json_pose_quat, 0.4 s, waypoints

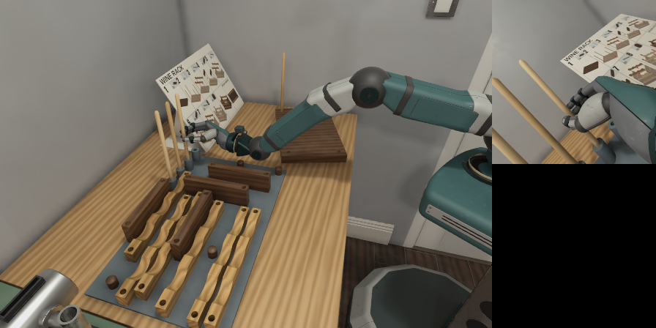R 736 499 896, 33 94 0, 93 -33 14, 15, tips 15 30 124, 21 60 126, 4 59 126. Base. Camera -48 853 1403, 64 -48 -60, -62 -79 -3
{"arm": {"position": [0.736, 0.499, 0.896], "rotation": [0.367, -0.546, -0.449, -0.605], "gripper": 0.015, "thumb": [0.015, 0.030, 0.124], "index": [0.021, 0.060, 0.126], "middle": [0.004, 0.059, 0.126]}, "base": [0.000, 0.000, 0.000]}

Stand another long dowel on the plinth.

{"arm": {"gripper": 0.000, "thumb": [0.015, 0.034, 0.123], "index": [0.021, 0.054, 0.125], "middle": [0.004, 0.054, 0.125]}}
